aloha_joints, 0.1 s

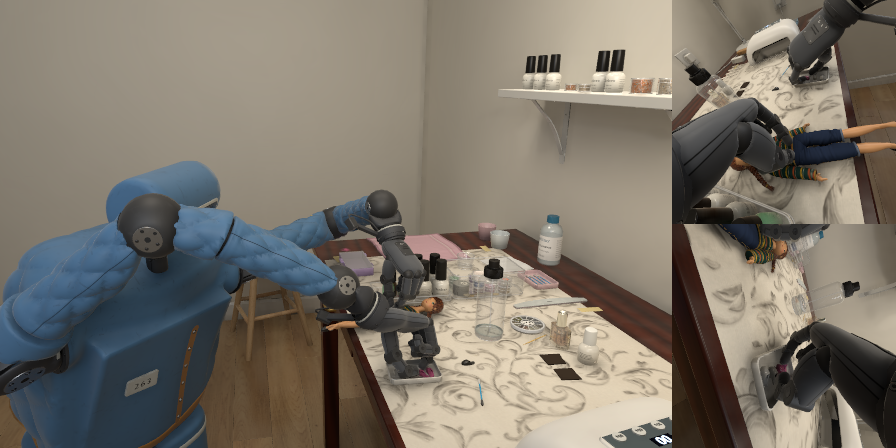R joints 168 -23 -141 76 -42 11 174, 698 186 8, 50 -7 -87, 29 95 9, 3, tips 17 32 107, 25 60 109, 6 45 64, -14 43 56. L joints 145 87 -92 122 101 -73 27, 556 346 37, -7 -20 -98, -97 25 2, 0, tips 17 -35 123, 24 -56 123, 6 -44 65, -13 -42 58. Torso joints 9. Camera 1024 -525 502, -56 78 -28, 82 58 -1
[2.537, 1.525, -1.600, 2.136, 1.757, -1.281, 0.477, 0.00, 0.017, -0.035, 0.123, 0.024, -0.056, 0.123, 0.006, -0.044, 0.065, -0.013, -0.042, 0.058, 2.926, -0.396, -2.462, 1.331, -0.728, 0.188, 3.038, 0.04, 0.017, 0.032, 0.107, 0.025, 0.060, 0.109, 0.006, 0.045, 0.064, -0.014, 0.043, 0.056, 0.009]

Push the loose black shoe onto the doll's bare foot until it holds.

[2.533, 1.528, -1.605, 2.141, 1.751, -1.273, 0.476, 0.00, 0.018, -0.039, 0.122, 0.024, -0.057, 0.124, 0.006, -0.045, 0.066, -0.013, -0.042, 0.059, 2.931, -0.391, -2.457, 1.333, -0.728, 0.193, 3.035, 0.05, 0.017, 0.032, 0.107, 0.025, 0.061, 0.109, 0.006, 0.045, 0.066, -0.014, 0.042, 0.058, 0.009]
